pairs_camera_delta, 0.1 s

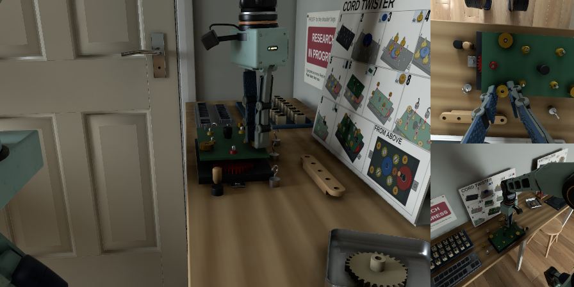R 75 -18 691, 3 95 32, -39 -28 88, 22. Base. Camera 261, -2 -95 -30

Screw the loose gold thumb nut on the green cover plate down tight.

position x=+1 y=+0 z=+0 rotation rx=+0.0 ry=-0.4 rz=-0.2 grip=+11
